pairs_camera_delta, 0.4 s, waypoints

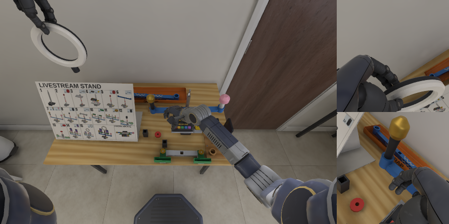R 7 52 778, -25 61 75, -41 -77 49, 60, tips 15 9 124, 24 84 125, 6 84 125, -10 40 66, -21 39 59. L -363 -259 453, 0 57 82, 1 82 -57, 16, tips 14 -30 125, 23 -60 126, 6 -62 125, -10 -43 56, -22 -42 51. Base. Head 0 55. Camera 803, 0 -57 -82

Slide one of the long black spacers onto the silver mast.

R: position x=-80 y=+31 z=+27 rotation rx=-2.2 ry=+4.3 rz=+14.8 grip=+1 thumb thumb_x=+0 thumb_y=-1 thumb_z=+0 index index_x=+0 index_y=+0 index_z=+0 middle middle_x=+0 middle_y=+0 middle_z=+0 ring ring_x=+0 ring_y=+1 ring_z=-1 little little_x=+0 little_y=+0 little_z=+0 | L: position x=+0 y=+0 z=+0 rotation rx=-0.1 ry=+0.4 rz=+0.4 grip=-14 thumb thumb_x=+5 thumb_y=-29 thumb_z=-11 index index_x=-2 index_y=+19 index_z=-8 middle middle_x=-1 middle_y=+10 middle_z=-4 ring ring_x=+0 ring_y=+1 ring_z=+0 little little_x=+1 little_y=+1 little_z=+1 | base forward=+0 left=+0 turn_left=+0.0
